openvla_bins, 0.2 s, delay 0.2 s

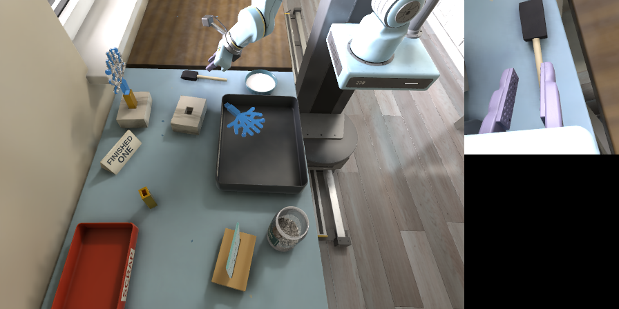R -65 -302 809, -67 28 69, 15 -86 49, 26. Base. Camera 614, 1 -51 -86

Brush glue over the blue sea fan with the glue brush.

120 133 141 128 126 125 92 128 128 128
